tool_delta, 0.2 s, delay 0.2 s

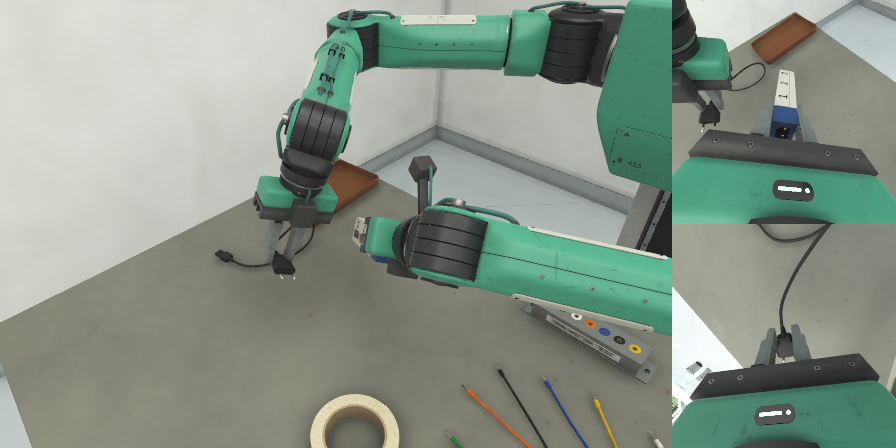R -118 479 551, -37 92 -15, 86 39 32, 22. L 43 452 539, -27 58 77, 94 34 7, 30. Camera 599, -4 61 79, 100 6 0

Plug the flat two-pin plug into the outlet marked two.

R503506486507492466478 L500500500500500500470
